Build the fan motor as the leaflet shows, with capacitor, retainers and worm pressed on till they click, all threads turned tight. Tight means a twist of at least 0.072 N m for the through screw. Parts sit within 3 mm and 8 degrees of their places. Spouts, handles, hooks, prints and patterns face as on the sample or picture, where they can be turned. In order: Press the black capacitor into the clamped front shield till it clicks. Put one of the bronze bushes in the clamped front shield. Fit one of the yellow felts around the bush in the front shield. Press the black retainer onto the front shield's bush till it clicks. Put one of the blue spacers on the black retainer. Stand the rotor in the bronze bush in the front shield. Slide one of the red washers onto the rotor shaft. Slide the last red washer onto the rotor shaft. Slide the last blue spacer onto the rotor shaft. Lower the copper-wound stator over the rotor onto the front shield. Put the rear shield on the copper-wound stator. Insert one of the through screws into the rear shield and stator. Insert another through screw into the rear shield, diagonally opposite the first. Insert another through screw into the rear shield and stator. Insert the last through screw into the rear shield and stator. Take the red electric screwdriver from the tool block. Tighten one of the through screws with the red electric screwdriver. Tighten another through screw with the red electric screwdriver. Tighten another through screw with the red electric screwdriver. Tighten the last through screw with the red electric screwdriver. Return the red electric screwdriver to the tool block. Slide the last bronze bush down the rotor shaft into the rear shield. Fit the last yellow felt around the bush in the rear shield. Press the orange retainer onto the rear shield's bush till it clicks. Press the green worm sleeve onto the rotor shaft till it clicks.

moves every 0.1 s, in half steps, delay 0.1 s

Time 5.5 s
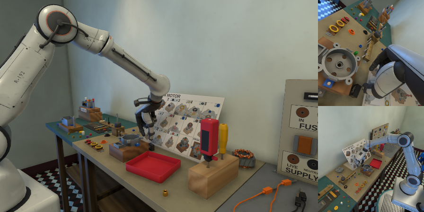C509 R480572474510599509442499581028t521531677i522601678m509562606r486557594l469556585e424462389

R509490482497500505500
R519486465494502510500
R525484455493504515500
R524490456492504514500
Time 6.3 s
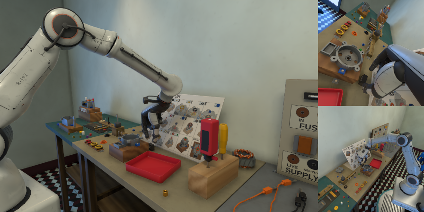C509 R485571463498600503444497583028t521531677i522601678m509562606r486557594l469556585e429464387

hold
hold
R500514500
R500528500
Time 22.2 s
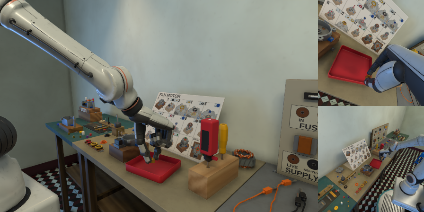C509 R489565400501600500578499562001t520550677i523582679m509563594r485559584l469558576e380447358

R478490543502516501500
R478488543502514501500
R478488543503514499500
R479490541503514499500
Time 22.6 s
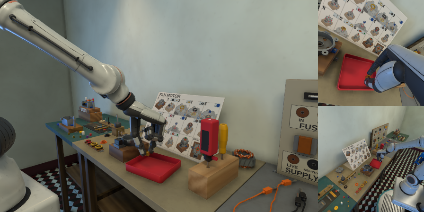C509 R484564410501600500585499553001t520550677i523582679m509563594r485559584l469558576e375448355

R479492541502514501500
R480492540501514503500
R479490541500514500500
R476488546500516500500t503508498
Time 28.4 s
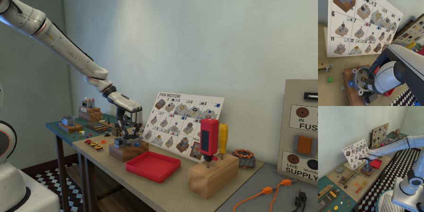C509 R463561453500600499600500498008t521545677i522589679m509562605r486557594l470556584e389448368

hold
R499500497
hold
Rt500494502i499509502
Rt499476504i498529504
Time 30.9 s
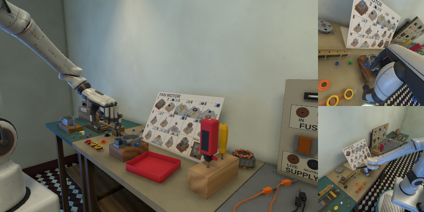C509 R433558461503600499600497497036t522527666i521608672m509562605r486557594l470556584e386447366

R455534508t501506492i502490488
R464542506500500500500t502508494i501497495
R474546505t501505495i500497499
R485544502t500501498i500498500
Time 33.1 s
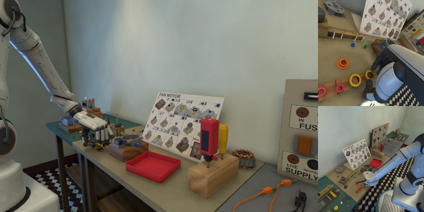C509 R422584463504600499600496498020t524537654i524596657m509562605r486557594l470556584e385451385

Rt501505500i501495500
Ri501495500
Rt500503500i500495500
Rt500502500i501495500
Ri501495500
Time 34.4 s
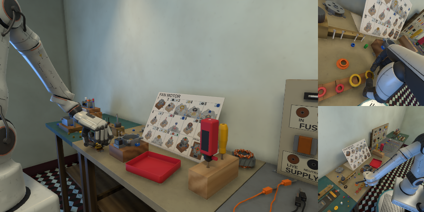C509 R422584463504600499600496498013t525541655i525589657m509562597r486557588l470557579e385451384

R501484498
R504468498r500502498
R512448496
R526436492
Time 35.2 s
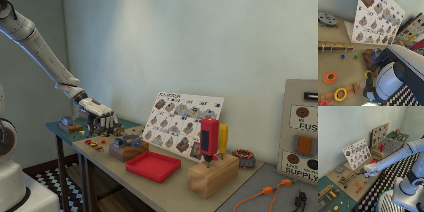C509 R432567461503600499600497498013t524541655i525589657m509562594r486559584l469558576e386448371

R596474474
R596480474
R585494477
R573508481
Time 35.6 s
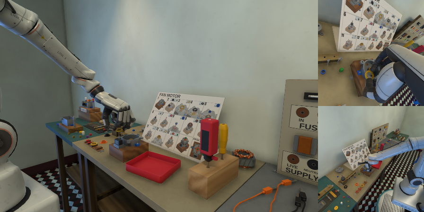C509 R453561455502600499600498498013t524541655i525589657m509562594r486559584l469558576e387447367

R545524488
R519534493
R504524498
R500510500
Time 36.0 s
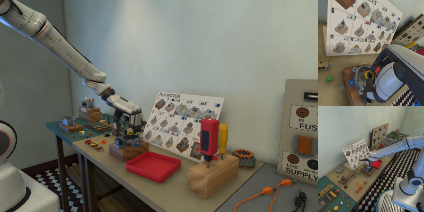C509 R463565452503600499600497498013t524541655i525589657m509562594r486559584l469558576e390448370

R500502500
hold
R498500499
hold
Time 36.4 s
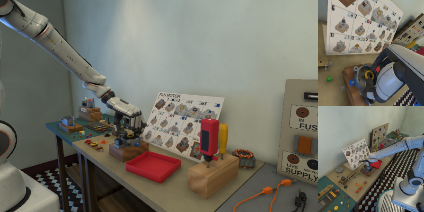C509 R464567452504600499600496497013t524541655i525589657m509562594r486559584l469558576e390448371

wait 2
R501502498
R501506498
R501508498
R501506498
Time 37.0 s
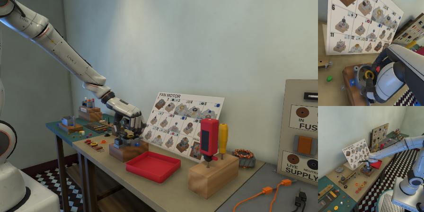C509 R463567452504600499600496497013t524541655i525589657m509562594r486559584l469558576e390448371

R499504497
hold
hold
R500498500
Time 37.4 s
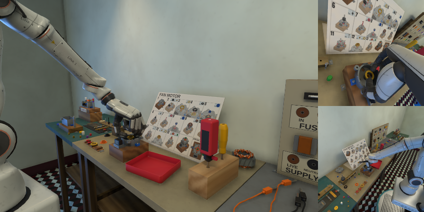C509 R463569452504600499600496497013t524541655i525589657m509562594r486559584l469558576e391448371

Rt501503499i501497499
Rt500501500i500499500
Rt500499500i500501500
Rt500498500i500502500
Rt500497500i500503500
Rt500499500i500504500m500499504r500499503l500499502
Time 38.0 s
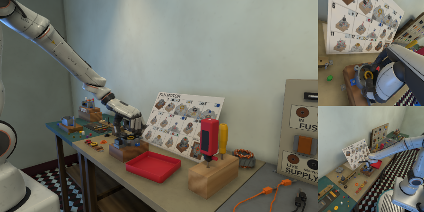C509 R463569452504600499600496497014t524540655i525590657m509562594r486559584l469558576e391448371

Rt500501500m500499507r500498507l501498506
Ri500501499m500500508
Rm500500506r500499506l501499505
Rm499500504
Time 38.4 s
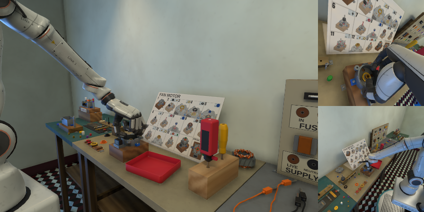C509 R463569452504600499600496497016t525540655i525593657m509561601r486557590l470556581e391448371

Rr500500503l500500502
Rl500500502
hold
R501496498t500503500i500497500m500500501
R498478499500502500500t500503499i500497499m500501500r500500499l500500499
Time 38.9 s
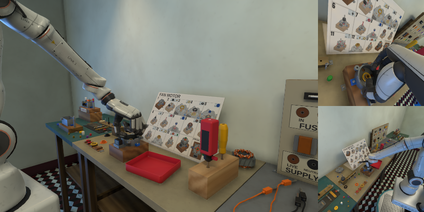C509 R463568452504600499600496497015t525540655i525593656m508561605r486557594l470555585e391448371

R493458507500504500500t500502500i500498500m500501501r499500500l501500500
R476460532503510499500t500503499i500497499m500500499r500500499l500500499
R457476558504514500500t500507497i501493497m500500496r500500496l501501497
R442498575504516500500t500500499i500499500m500500501r500500501l500500501
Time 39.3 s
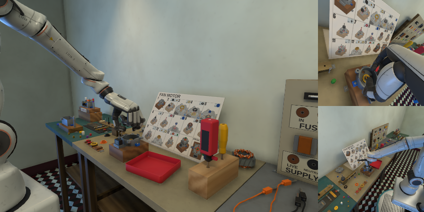C509 R460561457504600500600496492011t525544654i525590656m509562604r486557593l470555584e390448371

R435514582504518500500t500498501l500500501
R434520584504520500500i499503502
R436520585504518500500
R437520583504518500500
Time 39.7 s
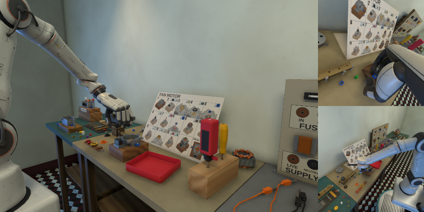C509 R446564476506600503597495477011t525543655i525590657m509562605r486557594l470555584e391451385

R435520582506518501500
R435520582507518500500
R435520582507518500500
R435520582507518500500
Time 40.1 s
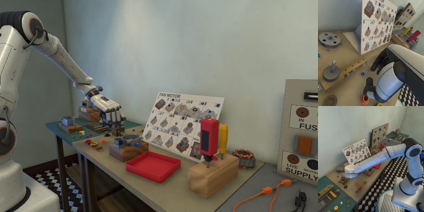C509 R432568495508600505593495463011t525543655i525591657m509562605r486557594l470555584e389459404

R440520578506516501500
R447528571504514500500
R458538557506514499500
R475544534504510500500
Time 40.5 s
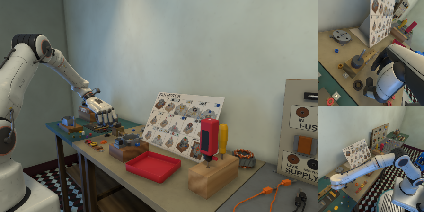C509 R420574512510599507587495451011t525543655i525591657m509562605r486557594l470555584e384472421

R491540511504504500500
R499524502
R501506498502500501500
hold
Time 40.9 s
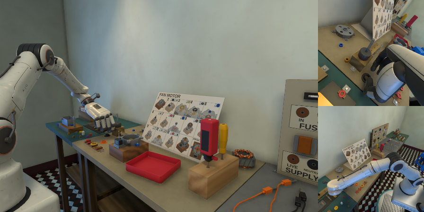C509 R417581515511599509585495448011t525543655i525591657m509562605r486557594l470555584e383479427

hold
R501508498
R501518498502500501500
R501522498
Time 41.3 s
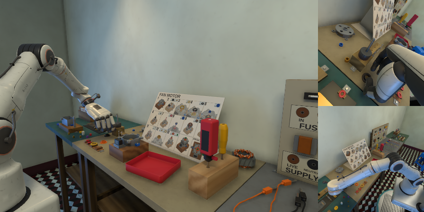C509 R418583515510599509585496448011t525543655i525591657m509562605r486557594l470555584e383480428

R501516498
hold
R501500498
hold
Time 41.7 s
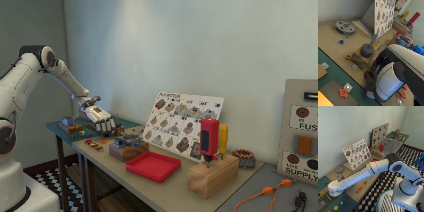C509 R418586515510599509585496448011t525543655i525591657m509562605r486557594l470555584e383481429

hold
R499498497t500507500i501495500
hold
Ri501495500
Ri500495500
Rt500499499i500497499m500500499r500500499
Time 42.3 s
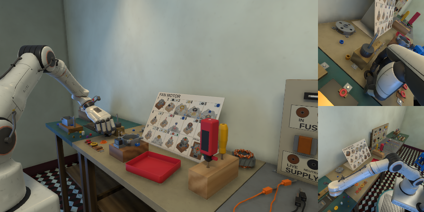C509 R418586515510599509585496448004t525549655i525587657m509562605r486557594l470555584e383481429

Rt500501498i500496498m500500496r500500496l501501497
Rm500500495l501501496
Rt500505498i500496498m500500495r500500496
Ri501496498m500500495r500500496l501501496
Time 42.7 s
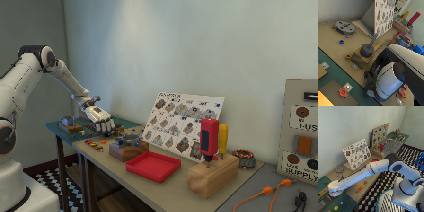C509 R418586515510599509585496448005t524547655i525585657m509562602r486557591l470556582e383481429

Rm500500496r500500496
Rm500500496r500501496l500501497
R501490498t501504498m500500496r500501496l500501497
R502476497500498500500
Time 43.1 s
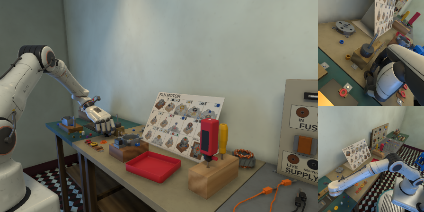C509 R418586515510599509585496448005t524547655i525586657m509562596r486557586l470557578e383481429

R511462486500494500500m500501497r500501497l500501497
R523454467500490500500
R537454448500488500500m500501498r499502498
R549458432500484500500
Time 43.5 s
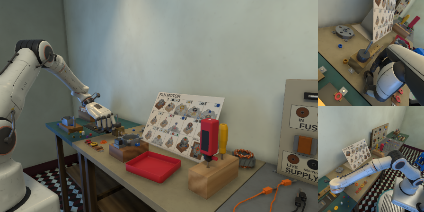C509 R420579512510599509587496452005t525547655i525586657m509563592r486558583l469559574e384475424

R557466422500484500500
R559468419500484500500
R558470421498484499500
R558470421498484499500
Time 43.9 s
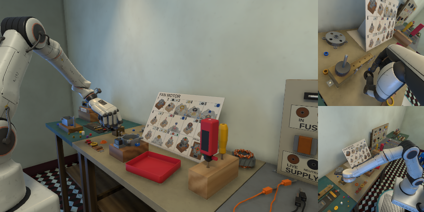C509 R432572496508599511593497463006t525547655i525586657m509563591r486560582l469559574e388460406

R559470419498484499500
R560470417499484497500
R560470417499484497500
R559470419500484500500
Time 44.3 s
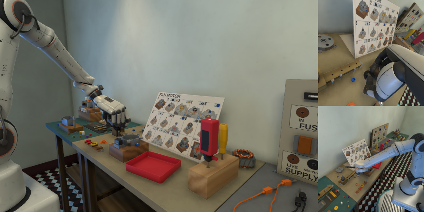C509 R444566479506599512597497476006t525547655i525586657m509563591r486560582l469559574e390452387

R557472422500484500500
R557474422499486497500
R554488427499486497500
R544512440498488499500
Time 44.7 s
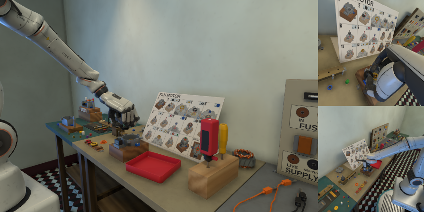C509 R457560462504599513599497489006t525547655i525586657m509563591r486560582l469559574e388448368

R530530459498490499500
R514538481499494497500
R503530495499498497500
R500516500
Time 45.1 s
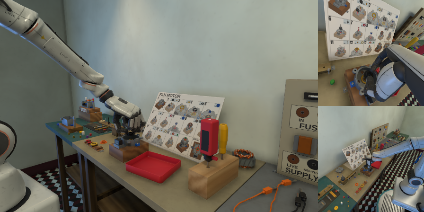C509 R463565452503599513600497497006t525547655i525586657m509563591r486560582l469559574e387447363

R500504500
hold
R500500500
hold
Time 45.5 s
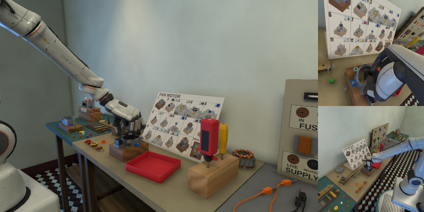C509 R463567452504599513600497497006t525547655i525586657m509563591r486560582l469559574e388447365

hold
R499502497
R499506497503500499500
R499508497
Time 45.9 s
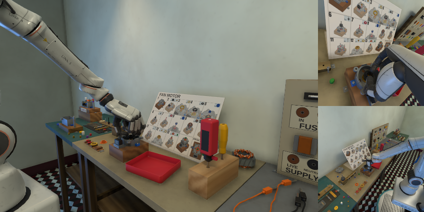C509 R463568452504599513600497497006t525547655i525586657m509563591r486560582l469559574e388447365

R501506498
hold
hold
hold
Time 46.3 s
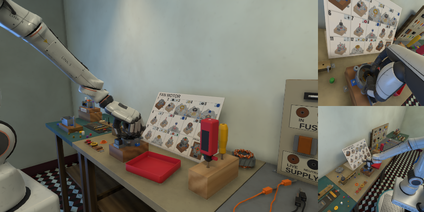C509 R463569452504599514600496497006t525547655i525586657m509563591r486560582l469559574e388447365

Rt499502499i500498499
Rt501500500i500499500
Rt500499500i500501500
Rt500498500i500502500
hold
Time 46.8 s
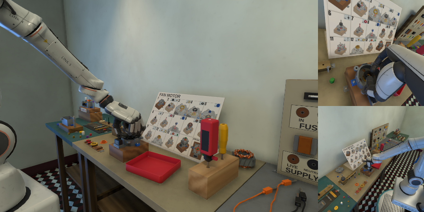C509 R463569452504599514600496497006t525547655i525586657m509563591r486560582l469559574e388447365

Ri500502500m500499506r500498504l500499502
Rm500500509r501496505l501496505
Rm500500509r500498508l501496505
Rm500500508r500500506l501497505
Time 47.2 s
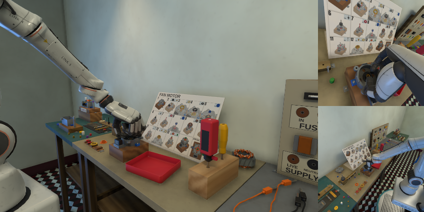C509 R463569452504599514600496497009t525545655i525588657m509562598r486556586l469556577e388447365

Rm500499505r500501505l501500502
Rm500500503r500500503l501500503
R498490499m500500502r500500503
R498470499l500500502
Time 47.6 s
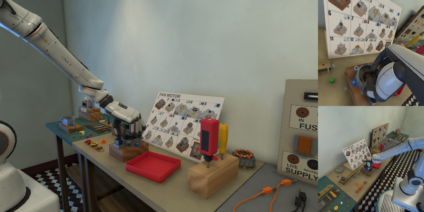C509 R463569452504599514600496497009t525545655i525588657m509562604r486557592l470555582e388447365

R500456500l500501502
R501452498
R501464498
Rl500500501
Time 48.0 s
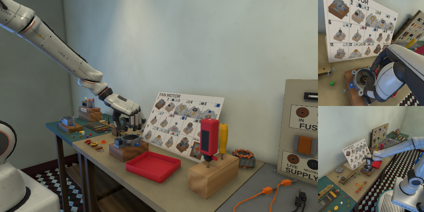C509 R463560452504599514600496497009t525545655i525588657m509562605r486557594l470555584e386447361

R500498500
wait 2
Rt500499502i499502503
Rt500491510i497514513
Rt499471521i496536521
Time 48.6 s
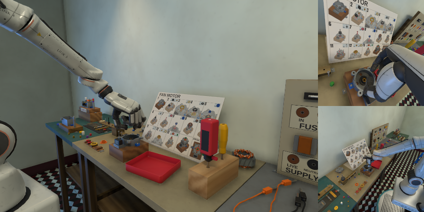C509 R463559452504599514600496497009t525545655i525589658m509562605r486557594l470555585e385447360

Rt500453520i496550516
Rt500456511i500541505
Rt497468500i501521498
Rt497485497i501507498
